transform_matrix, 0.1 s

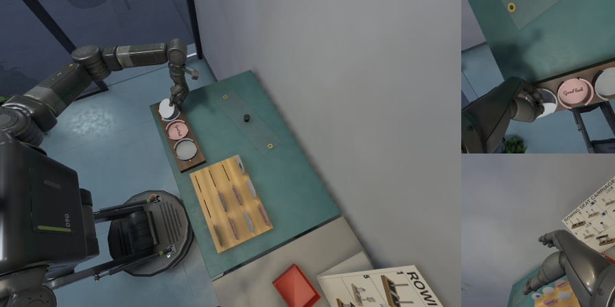R 461 -370 427, 41 90 -14, 91 -41 0, 96, tips 15 -12 123, 21 106 124, 4 106 125, -13 107 122, -28 104 102. L 435 350 94, -76 -33 -56, -52 -22 83, 0, tips 15 -41 124, 23 -53 125, 6 -53 125, -10 -43 56, -22 -41 51. Base. Camera 472 -249 840, 13 36 -92, 93 -37 -1
right matrix: 0.059 0.911 0.407 0.461 0.122 -0.412 0.903 -0.370 0.991 -0.003 -0.135 0.427; gripper: 0.096; thumb: 0.015 -0.012 0.123; index: 0.021 0.106 0.124; middle: 0.004 0.106 0.125; ring: -0.013 0.107 0.122; little: -0.028 0.104 0.102
left matrix: 0.397 -0.518 -0.758 0.435 -0.918 -0.224 -0.328 0.350 0.000 0.826 -0.564 0.094; gripper: 0.000; thumb: 0.015 -0.041 0.124; index: 0.023 -0.053 0.125; middle: 0.006 -0.053 0.125; ring: -0.010 -0.043 0.056; little: -0.022 -0.041 0.051
base: 0.000 0.000 0.000

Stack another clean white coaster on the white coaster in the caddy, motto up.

right matrix: 0.059 0.911 0.407 0.462 0.121 -0.411 0.903 -0.370 0.991 -0.004 -0.135 0.427
left matrix: 0.397 -0.461 -0.794 0.436 -0.918 -0.201 -0.342 0.351 -0.003 0.864 -0.503 0.077; thumb: 0.016 -0.055 0.119; index: 0.022 -0.045 0.122; middle: 0.006 -0.047 0.122; little: -0.021 -0.041 0.051
